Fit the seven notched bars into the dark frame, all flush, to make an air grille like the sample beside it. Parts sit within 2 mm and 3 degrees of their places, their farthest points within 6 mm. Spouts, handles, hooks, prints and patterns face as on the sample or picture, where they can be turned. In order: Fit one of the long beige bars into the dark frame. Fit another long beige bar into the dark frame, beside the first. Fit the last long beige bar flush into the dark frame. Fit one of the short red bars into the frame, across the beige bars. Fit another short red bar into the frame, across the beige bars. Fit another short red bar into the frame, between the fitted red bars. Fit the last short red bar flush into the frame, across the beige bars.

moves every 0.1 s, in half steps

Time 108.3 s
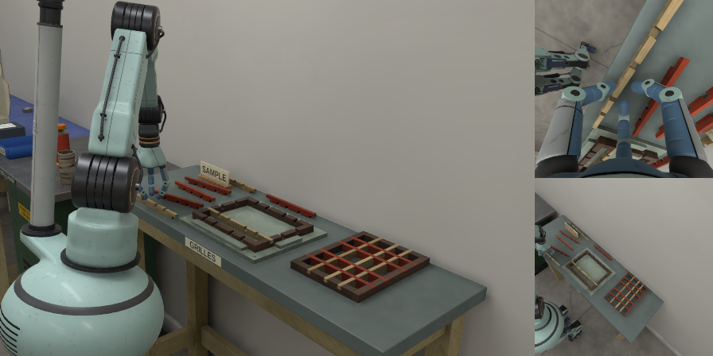C519 R417652638500600500573500568027t500478647i518511647m481511647e425527578

R499528502
R500520500
R500512500
hold
hold
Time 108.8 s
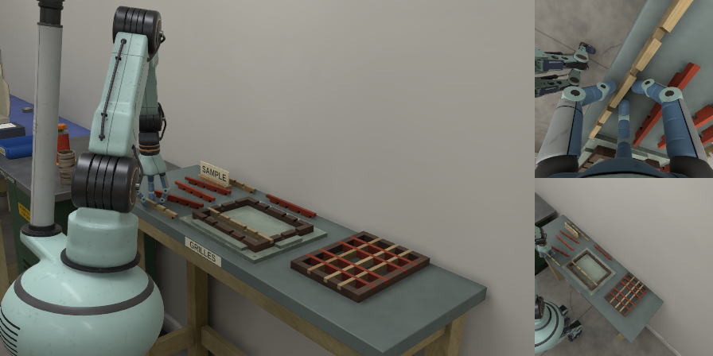C519 R417658639500600500573500568027t500478647i518511647m481511647e425529581

Rt500505500i496497500m505497500
hold
Rt500505500i496497500
Rt500505500i495498500m505497500
Rt500505500i495498500m505497500
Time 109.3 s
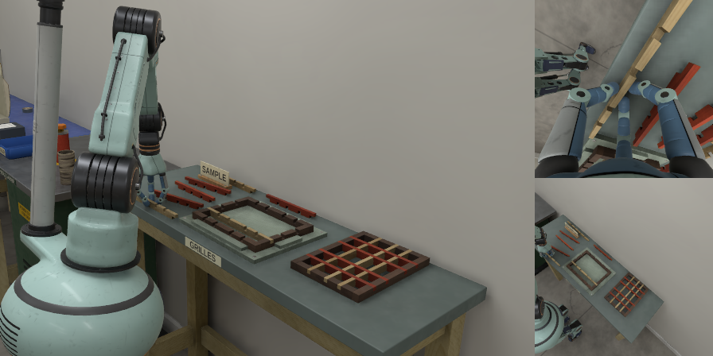C519 R417658639500600500573500568015t500484647i513508647m487508647e425529581

Rt500500499i499500500m505497500
Rt500499499m506496499
Rm506496499
Rt500508497i491494495m508494495
Rt500522489i476485483m521487483
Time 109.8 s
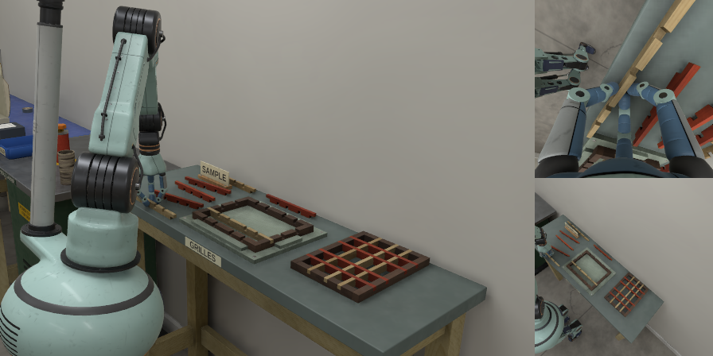C519 R417658639500600500573500568008t500484646i509506645m493506646e425529581

Rt500532480i466480470m532480469
Rt500533476i469480469m532478466
Rt500532477i468479468m532478465
Rt500531478
Rt500530479
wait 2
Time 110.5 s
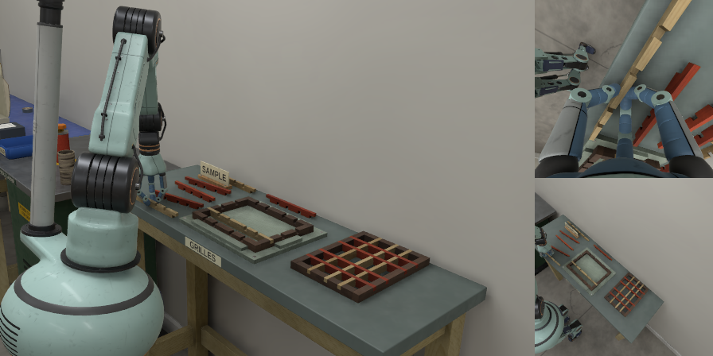C519 R417658639500600500573500568003t500487645i505506644m495506645e425529581

R500486500
R501470498
R505454496
R515446493
R532446484
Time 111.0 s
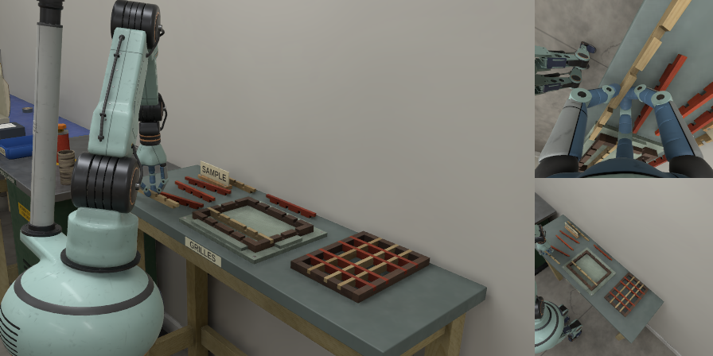C519 R418649638500600500573500568003t500487645i505506644m495506645e426525575

R549456474
R572472466500502500500
R588488458
R597498452
R598500451498502499500
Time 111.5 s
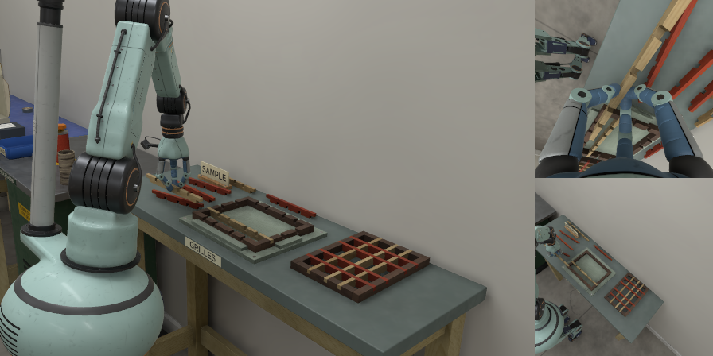C519 R438642628499600501574500568003t500487645i505506644m495506645e433519564

R601500450
R601500450
R601500450500502500500
R600502452
R601504450
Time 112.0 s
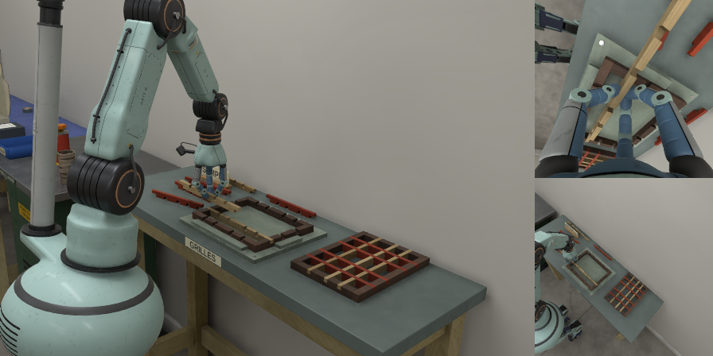C519 R466642614499600501575500566003t500487645i505506644m495506645e441518557

R600506452498502499500
R592512456
R579518464
R561522471498500499500
R544520478
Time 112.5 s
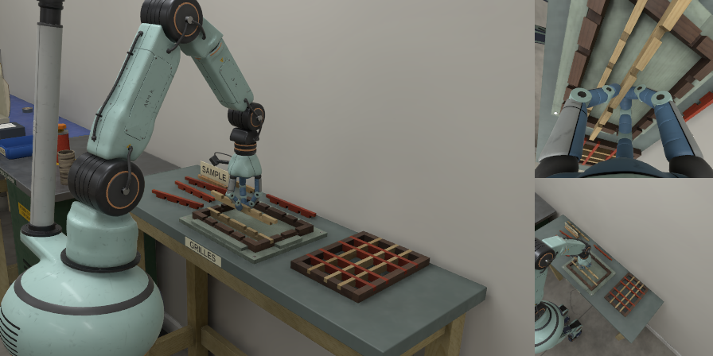C519 R489646603498600500575501566003t500487645i505506644m495506645e450520556

R526516489
R514510495
hold
hold
R500500500
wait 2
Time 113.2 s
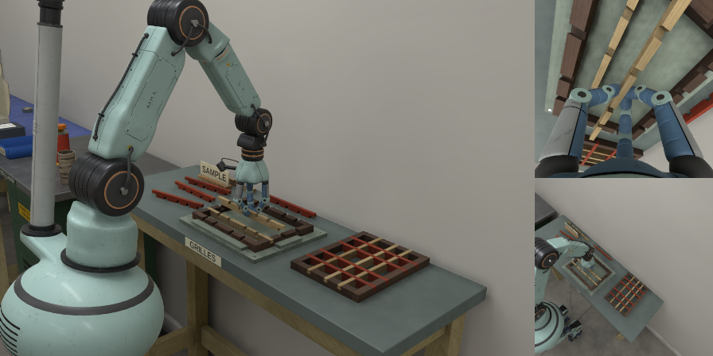C519 R493648601499600500576501566003t500487645i505506644m495506645e452522557

R500504500499502502500
R502508501
R502510501
R500510500
R500512500
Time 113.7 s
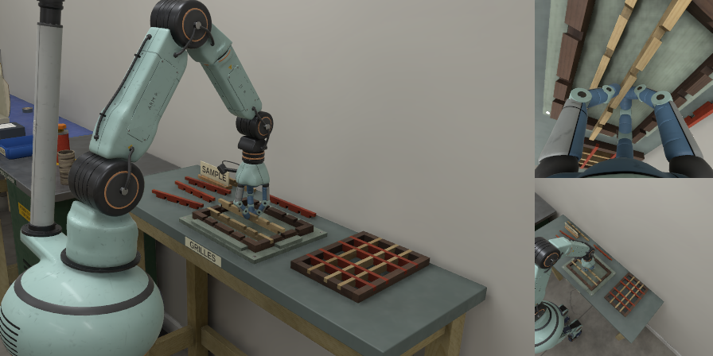C519 R493651601498600499576502565003t500487645i505506644m495506645e454523558

R500512500
R500512500
R500512500
R500512500
R500510500
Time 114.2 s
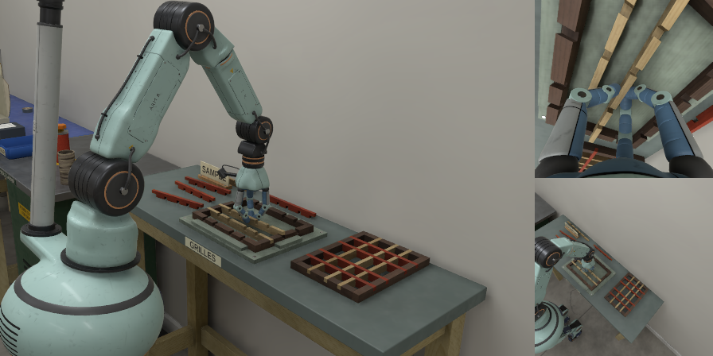C519 R493654601498600499576502565003t500487645i505506644m496506645e455524560

R500512500
R500514500
R500514500
R500514500
hold
